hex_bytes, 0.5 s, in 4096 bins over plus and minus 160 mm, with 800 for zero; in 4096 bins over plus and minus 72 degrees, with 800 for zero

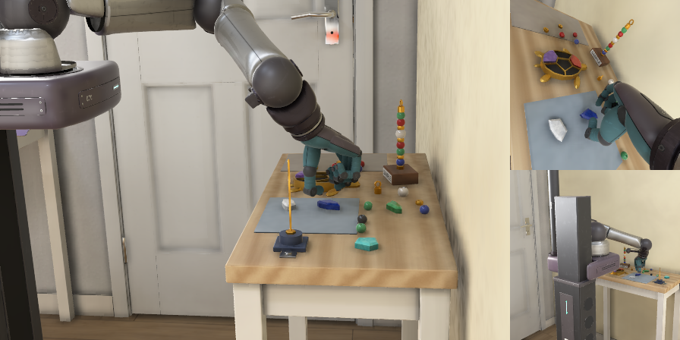R 112 361 1164, 0 100 0, 82 0 57, 14, tips 17 26 106, 17 68 108, 6 43 74, -10 40 66, -21 39 60. Base. Camera 386, -1 26 97, 100 4 0

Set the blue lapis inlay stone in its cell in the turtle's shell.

7F780491180380080AD94800800800800800800800800800800800800800800800800800800
